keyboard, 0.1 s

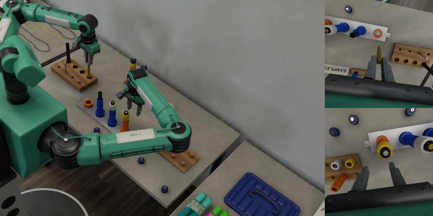R 18 1307 1269, -1 100 0, -77 -1 64, 46. L -217 1185 1452, 0 100 0, -75 0 66, 12. Base. Camera 1477, 8 71 70, 99 -12 0

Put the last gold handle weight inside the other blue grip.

R> d18 f9 s12 L> d12 r1 s15 x5
